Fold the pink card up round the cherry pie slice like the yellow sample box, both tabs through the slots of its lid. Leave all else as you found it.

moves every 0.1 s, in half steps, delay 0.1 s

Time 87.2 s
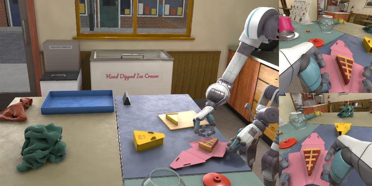C521 R595673543514580442403499475001t524541633i527571636m509554592e658653685 L616673516446580527545501589012t525466634i526421636m509446583e772634520

Rt500504500i501495500
Rt500504500i500496500
R500500500t500502500i500501500 L500500500
Rt500497500i499508500 Lt500499499i500502499
Rt500493500i499511500 Lt500501500i500499500
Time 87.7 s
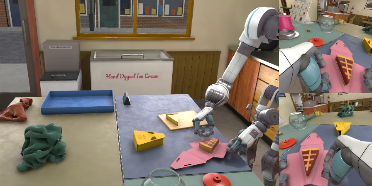C521 R594673544515579441403499475000t524547633i528567635m509554593e658654687 L616674516445579527545500589012t525466634i526421636m509446583e774634520

Rt500490500i498512500
Rt500489500i498511500 Lt500501500
Rt500489500i498511500 Lt500504500i499495500m500500504
Rt500489500i499511500 Lt500507501i499492500m500500507
Rt499489503i498510502 Lt500509500i499490499m500500507
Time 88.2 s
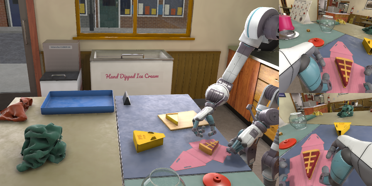C521 R594673544515579441403499475018t524531633i525586635m509554593e658654687 L616673516445579527545501589016t525469634i526418636m509446586e774634520

Ri499507503 Lt497510505i498489502m500500505
Lt499506504m500500503
Rt500498501 Lt499502501
Li500499501
hold
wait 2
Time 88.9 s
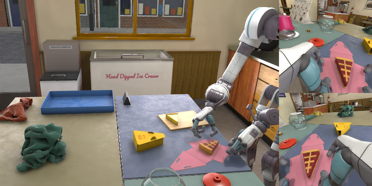C521 R594673544515579441403499475032t524522637i524594638m509554593e658654687 L616673516445579527545500589032t523478636i524405638m509446592e774634520

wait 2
R498498501 L502498499
R498494505 L503494497
R498488510 L508488494
R496480515 L514480492
R495478518503500501500 L518478490499500498500
R494480516 L514480492498500496500
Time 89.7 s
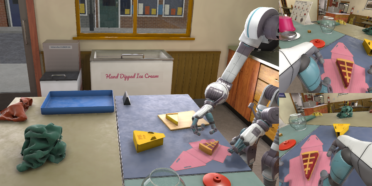C521 R593670547514580441403499475032t524522637i524594638m509554593e657653689 L619670514446579527545501589032t523478636i524405638m509446592e776632518

R494486511503500501500 L510486493498500496500
R492490508504500500500 L508490494498500496500
R494494507504500500500 L507494495498500496500
R497494503503500501500 L505494496497500497500
R497496503503500501500
